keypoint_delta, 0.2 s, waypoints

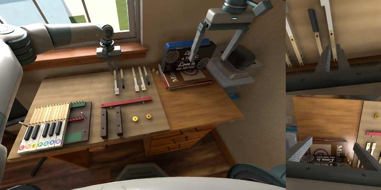R 269 295 420, 0 100 0, -100 0 -8, 128. L -184 522 585, 0 100 0, -98 0 -19, 19. Base. Camera 576, 0 79 61, 100 0 0

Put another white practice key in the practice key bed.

R499500500500499500500500500 L500515501499500498499500498 B500501500
